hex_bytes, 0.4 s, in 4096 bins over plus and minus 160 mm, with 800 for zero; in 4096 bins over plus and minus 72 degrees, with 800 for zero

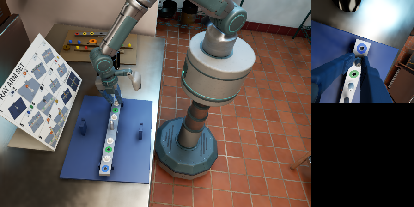R -92 815 693, 23 97 5, 97 -23 -2, 21. Base. Camera 1777, 7 76 64, 100 -10 0

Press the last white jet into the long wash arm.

80E81E789800800800B86800800800
